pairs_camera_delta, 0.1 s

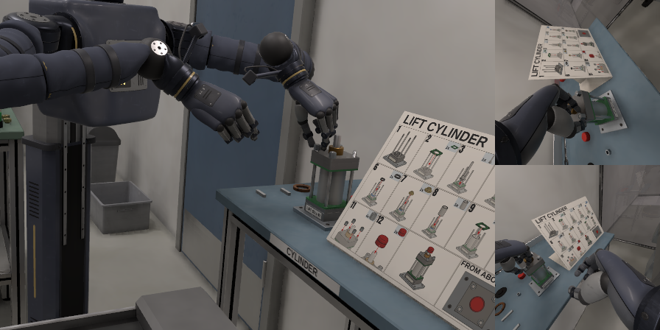R -4 -61 1075, 41 58 70, 73 24 -64, 11, tips 15 28 124, 15 65 125, 6 43 74, -10 40 66, -21 39 59. L 152 -47 1221, 17 87 46, -65 -25 71, 8, tips 15 -30 125, 15 -63 125, 7 -44 73, -10 -41 63, -22 -39 57. Base. Camera 427, 9 -96 -26

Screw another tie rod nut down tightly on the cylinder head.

R: position x=+0 y=-1 z=+1 grip=+1 thumb thumb_x=+0 thumb_y=+0 thumb_z=+0 index index_x=+0 index_y=+0 index_z=+0 middle middle_x=+0 middle_y=+0 middle_z=+0 little little_x=-1 little_y=+0 little_z=+0 | L: position x=+0 y=-1 z=+1 rotation rx=+0.6 ry=-0.9 rz=-0.5 grip=+1 thumb thumb_x=+0 thumb_y=+0 thumb_z=+0 index index_x=+0 index_y=+0 index_z=+0 middle middle_x=+0 middle_y=+0 middle_z=+1 ring ring_x=+0 ring_y=+0 ring_z=+1 little little_x=+1 little_y=+1 little_z=+3 | base forward=+0 left=+0 turn_left=+0.0
